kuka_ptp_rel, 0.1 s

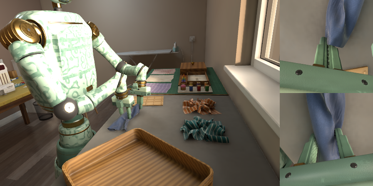R joints 28 5 -62 98 66 -120 27, 320 34 21, 2 11 -99, 98 -18 0, 33. L joints 29 30 -48 106 84 -113 -18, 373 133 35, -6 -18 -98, -96 28 0, 2. Torso joints 370. Base. Camera 670 -792 454, -28 90 -33, 96 27 -8

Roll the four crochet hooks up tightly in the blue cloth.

R: PTP_REL {A1 -0.02, A2 -0.06, A3 0.03, A4 -0.16, A5 0.08, A6 0.11, A7 -0.08}
L: PTP_REL {A1 -0.22, A2 0.32, A3 -0.06, A4 0.54, A5 0.07, A6 -0.01, A7 0.00}
L: GRIP(0.0)
